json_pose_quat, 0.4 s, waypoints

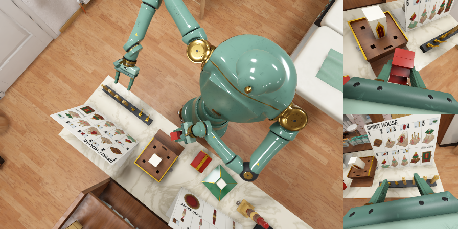R 356 -484 1119, 74 13 -66, 17 -99 0, 68. L 383 -98 986, 49 -42 -77, -65 -76 1, 44. Base. Camera 452 -79 2166, -12 -10 -99, -62 79 0
{"right": {"position": [0.356, -0.484, 1.119], "rotation": [0.034, -0.907, -0.078, -0.413], "gripper": 0.068}, "left": {"position": [0.383, -0.098, 0.986], "rotation": [0.121, 0.882, -0.324, 0.321], "gripper": 0.044}, "base": [0.000, 0.000, 0.000]}

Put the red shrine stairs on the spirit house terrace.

{"right": {"position": [0.356, -0.483, 1.120]}, "left": {"position": [0.383, -0.097, 0.986], "rotation": [0.122, 0.882, -0.324, 0.321], "gripper": 0.033}, "base": [0.002, -0.033, 0.007]}
